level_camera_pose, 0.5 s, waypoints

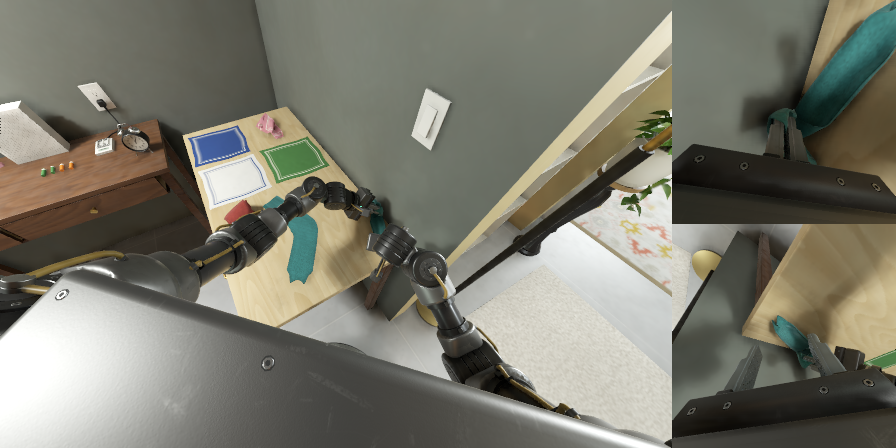R 150 610 343, 11 87 48, -97 0 23, 65. L 153 662 528, 76 61 22, -53 78 -35, 4. Base. Head 15 55. Camera 1489, 0 82 57, 100 0 0
R538652336511587548403500523065 L538666382576561522447578465004 B500500500 E500500

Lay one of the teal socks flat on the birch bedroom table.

R544657327515593535402518494065 L538666382576561522447578465000 E501500
